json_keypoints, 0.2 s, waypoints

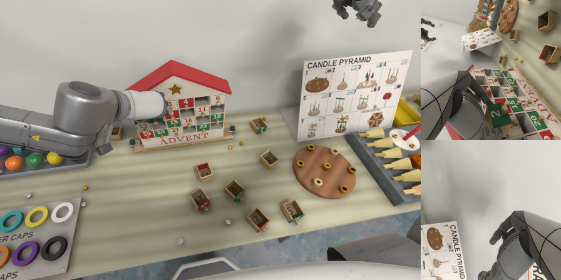R 590 -464 439, 16 -68 -72, 95 29 -7, 34, tips 13 16 134, 16 86 135, 7 47 80, -11 43 71. L 566 68 235, 65 6 -76, -8 100 1, 25, tips 14 -21 134, 16 -76 136, 7 -49 68, -12 -47 60. Base. Camera 128 -15 659, 59 -11 -80, -18 -98 0
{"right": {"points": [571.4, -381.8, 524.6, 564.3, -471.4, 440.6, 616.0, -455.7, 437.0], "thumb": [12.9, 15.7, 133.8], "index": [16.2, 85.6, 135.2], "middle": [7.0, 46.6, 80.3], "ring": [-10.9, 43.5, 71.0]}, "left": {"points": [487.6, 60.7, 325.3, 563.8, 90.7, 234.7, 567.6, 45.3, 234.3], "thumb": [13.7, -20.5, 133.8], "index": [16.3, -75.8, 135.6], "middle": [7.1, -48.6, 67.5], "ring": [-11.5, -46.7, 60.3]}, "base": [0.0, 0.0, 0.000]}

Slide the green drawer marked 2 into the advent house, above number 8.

{"right": {"points": [571.5, -381.5, 524.6, 564.4, -471.2, 440.7, 616.0, -455.5, 437.0], "thumb": [13.0, 15.7, 133.9], "index": [16.3, 85.5, 135.2], "middle": [7.1, 46.6, 80.4], "ring": [-10.9, 43.7, 70.7]}, "left": {"points": [488.4, 68.2, 318.2, 570.8, 86.6, 231.6, 571.9, 56.4, 231.5], "thumb": [15.6, -36.3, 131.1], "index": [18.3, -61.5, 132.4], "middle": [7.1, -48.2, 67.8], "ring": [-11.0, -46.1, 60.6]}}
